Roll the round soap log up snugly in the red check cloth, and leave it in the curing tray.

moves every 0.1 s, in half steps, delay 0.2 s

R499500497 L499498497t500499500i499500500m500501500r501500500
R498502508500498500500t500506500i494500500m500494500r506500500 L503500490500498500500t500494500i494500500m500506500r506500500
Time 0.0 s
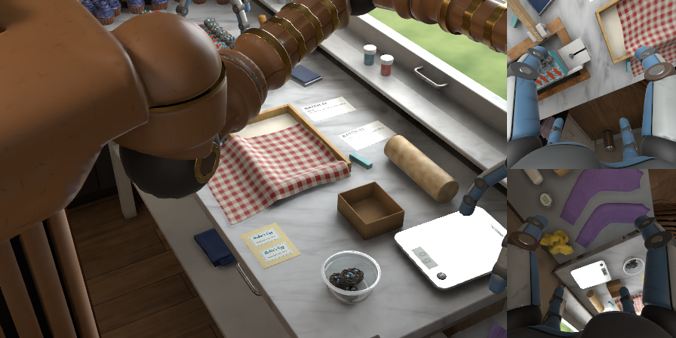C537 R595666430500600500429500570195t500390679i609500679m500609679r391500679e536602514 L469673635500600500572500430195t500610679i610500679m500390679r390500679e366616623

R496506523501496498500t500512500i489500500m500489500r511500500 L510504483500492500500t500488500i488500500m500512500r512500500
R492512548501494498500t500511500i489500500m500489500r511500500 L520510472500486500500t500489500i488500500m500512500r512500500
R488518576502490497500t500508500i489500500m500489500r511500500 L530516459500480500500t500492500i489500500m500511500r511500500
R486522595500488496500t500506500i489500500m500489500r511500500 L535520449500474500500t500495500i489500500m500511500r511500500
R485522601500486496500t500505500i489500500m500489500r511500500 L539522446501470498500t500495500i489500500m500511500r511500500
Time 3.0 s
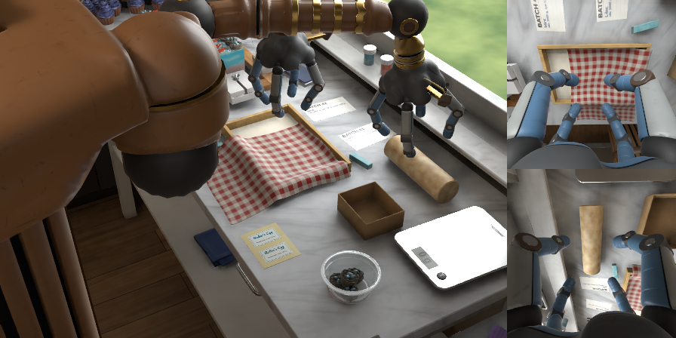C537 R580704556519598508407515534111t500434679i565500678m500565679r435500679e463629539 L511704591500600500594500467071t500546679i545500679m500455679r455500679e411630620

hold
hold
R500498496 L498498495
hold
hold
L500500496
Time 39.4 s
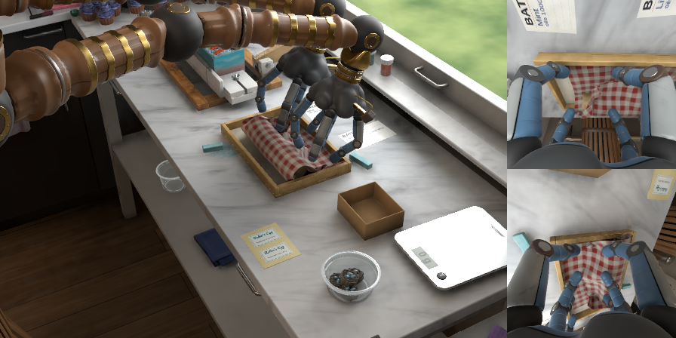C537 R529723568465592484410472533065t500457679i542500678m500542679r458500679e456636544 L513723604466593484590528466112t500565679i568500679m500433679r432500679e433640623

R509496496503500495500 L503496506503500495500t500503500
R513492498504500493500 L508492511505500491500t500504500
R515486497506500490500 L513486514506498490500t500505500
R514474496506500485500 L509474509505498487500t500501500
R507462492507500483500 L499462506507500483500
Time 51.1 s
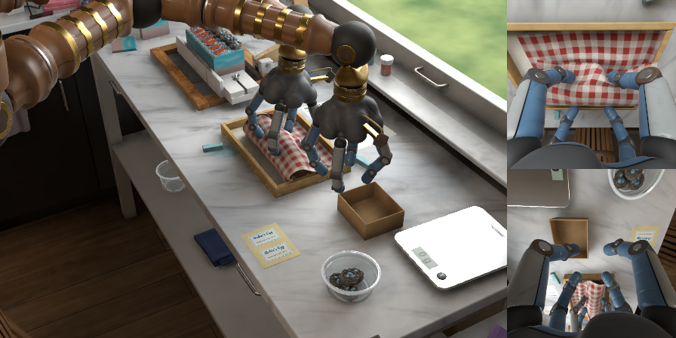C537 R538705523499600500406499533068t500456679i544500679m500543679r456500679e440623554 L509722580488599495594509467088t500554679i554500679m500446679r446500679e426638633

L529488514506500490500t500508500i508500500m500491500r492501500
L524492511504500493500m500491500r491501500
Lm501493500r491501500
Lm501498500r494501500
L497498496501500498500r499500500
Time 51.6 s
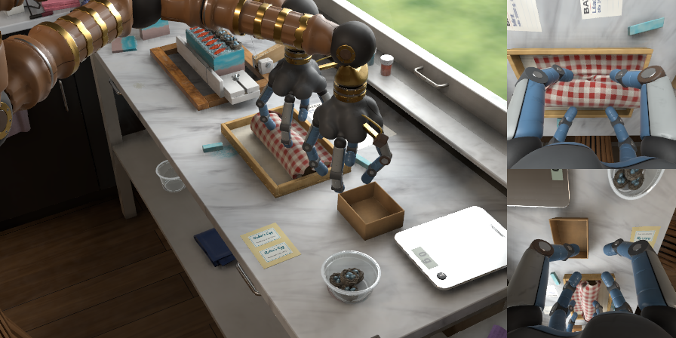C537 R538705523500600500406500533068t500456679i544500679m500543679r456500679e440623554 L517719584497600499594502467101t500560679i559500679m500440679r440500679e427635633

Lm500501500r502500500
Lt500502500i502500500m500499500r501500500
L495502497t500505500i505500500m500496500r497500500
L492504493t500505500i505500500
L490508492501500498500
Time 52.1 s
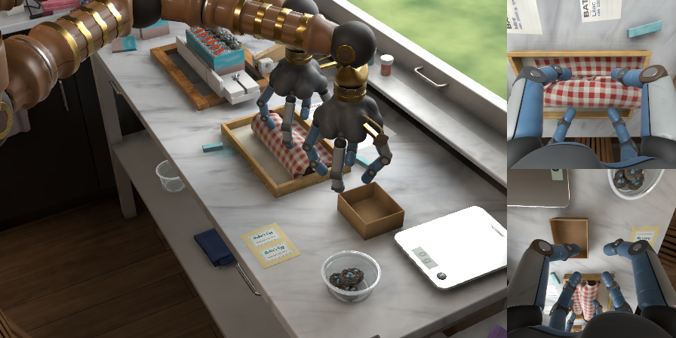C537 R538705523500600500406500533068t500456679i544500679m500543679r456500679e439623554 L518719584498600499595502467104t500562679i562500679m500438679r436500679e427635633

L487510490502500497500
L487514490
L490520494499500502500
L491526495497500505500
L496526495497500505500
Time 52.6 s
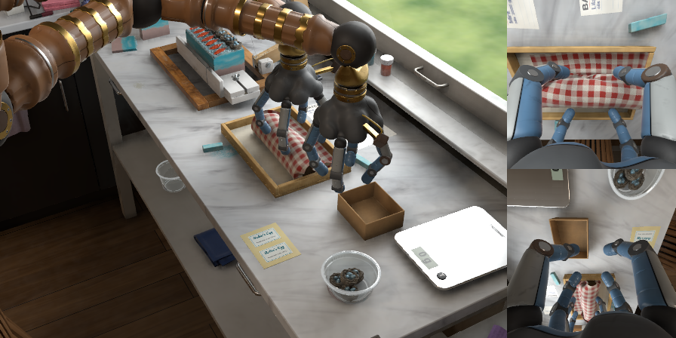C537 R538705523499600500406499533068t500456679i544500679m500543679r456500679e440623554 L515721583499600500595501467113t500566679i566500679m500434679r433500679e425636634

L499524497497500505500
L501522498497500505500
L504512500
L508500502
L509492505501500498500
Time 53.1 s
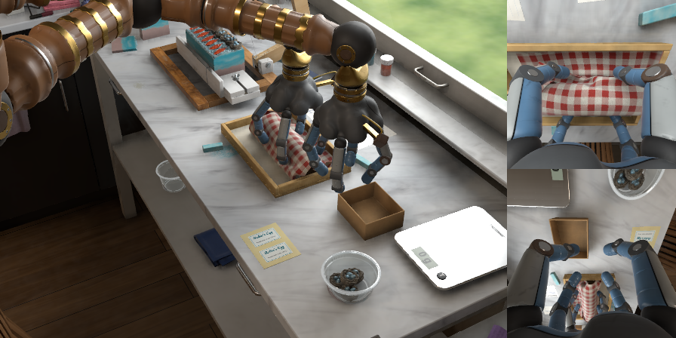C537 R538705523499600500406500533068t500456679i544500679m500543679r456500679e439623554 L514729583494600497594505467113t500566679i566500679m500433679r433500679e427641632

L509486505502500497500
L511480504503500495500
L513476505503500495500
L515476506503500495500
L517478507503500495500
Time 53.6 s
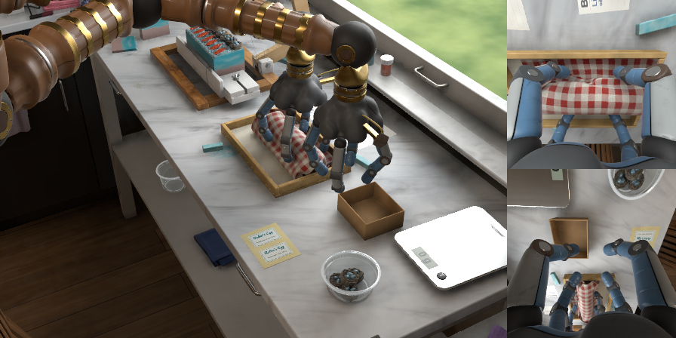C537 R538705523499600500406499533068t500456679i544500679m500543679r456500679e439623554 L517727584496600498594503467114t500566679i566500679m500433679r433500679e427639631

L520480509r501500500
L522480510502500497500
L522482510
L523486508
L520488509
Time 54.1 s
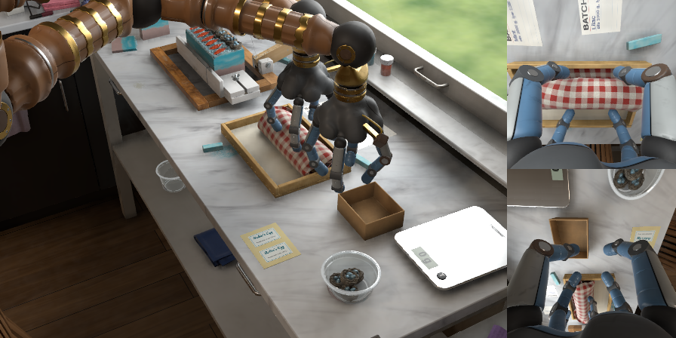C537 R538705523499600500406500533068t500456679i544500679m500543679r456500679e439623554 L523721587500600500595500467114t500567679i566500679m500433679r433500679e429636630

L518490508
L517492507
L513494505
L513494505
L513494505
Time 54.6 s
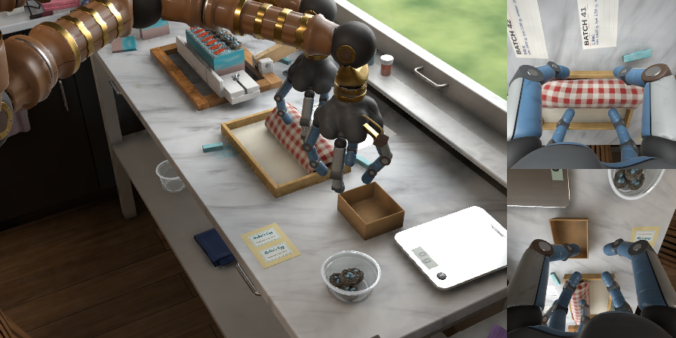C537 R538705523499600500406500533068t500456679i544500679m500543679r456500679e439623554 L529719590500600500595500467114t500567679i566500679m500433679r433500679e432634626

L511494504
L510496503
L506496501
hold
hold
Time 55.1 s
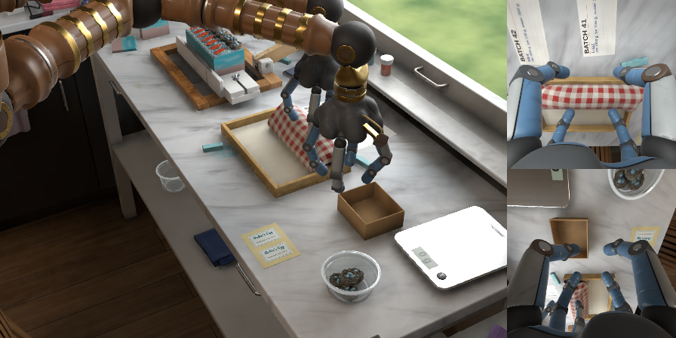C537 R538705523500600500406500533068t500456679i544500679m500543679r456500679e439623554 L533718592500600500595500468114t500567679i566500679m499432679r433500679e434634624

hold
L498500499
L497498498501500498500m501502501
L491492495504500493500
L484488491505500487500
L476486486508500482500
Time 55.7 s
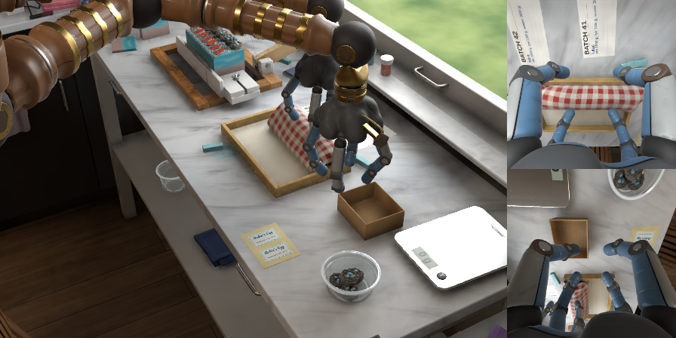C537 R538705522499600500406499533068t500456679i544500679m500543679r456500679e439623554 L533717592501600501595499468114t500567679i566500679m500433679r433500679e434633624

L470492483511500476500m500500499
L469504482511500476500m500499499
L470514483509500480500
L480524487505500487500
L490530492504500493500
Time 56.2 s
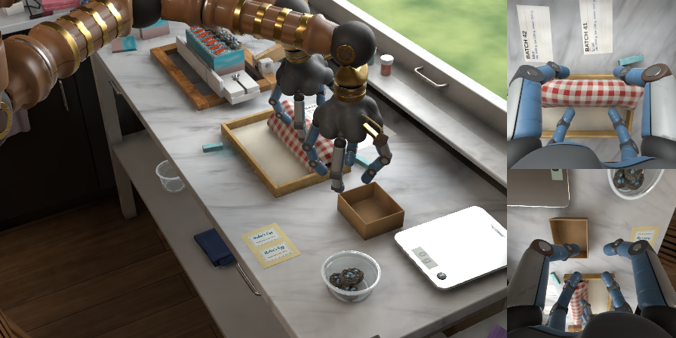C537 R538705523499600500406499533068t500456679i544500679m500543679r456500679e440623554 L527716589521597510593483467113t500567679i566500679m500434679r433500679e425631635

L496532495
L496530495
L497526498
L498522499
L499516497
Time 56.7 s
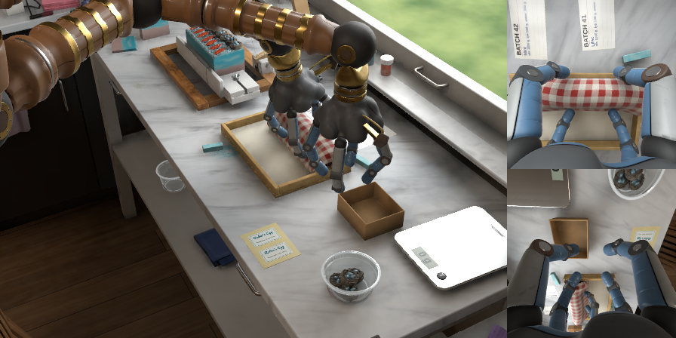C537 R539705522499600500406499533068t500456679i544500679m500543679r456500679e440623554 L525725587525596512592480467114t500567679i566500679m500433679r433500679e423635637

L499510497
hold
L497500496
Lt500496500i496500500m500504500r504500500
Lt500491500i491500500m500509500r509500500
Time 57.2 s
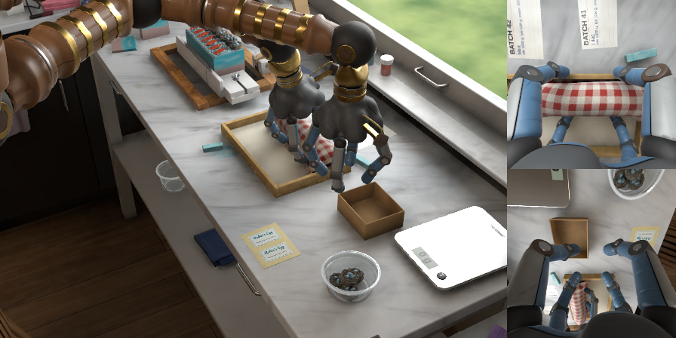C537 R538705523499600500406500533068t500456679i544500679m500543679r456500679e439623554 L525729588525596512592480467114t500567679i566500679m500433679r434500679e423637637

Lt500488500i488500500m500512500r512500500
Lt500488500i488500500m500512500r512500500
Lt500498500i497500500m500503500r503500500
Lt500499500i499500500r501500500
Lt500496500i496500500m500505500r505501500
